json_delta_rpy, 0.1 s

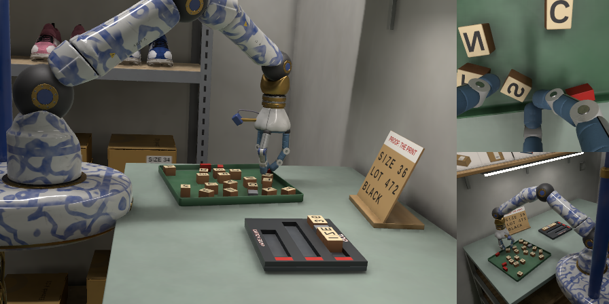R 567 243 47, 0 0 -100, 50 87 0, 24, tips 0 -44 147, 8 4 147, -7 4 147. Base. Camera 259 -1115 372, 14 97 -21, 99 -14 5

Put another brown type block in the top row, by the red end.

{"arm": {"position": {"x": 0.2, "y": -0.4, "z": -5.4}, "rotation": {"roll": 0.0, "pitch": 0.0, "yaw": -0.3}}}
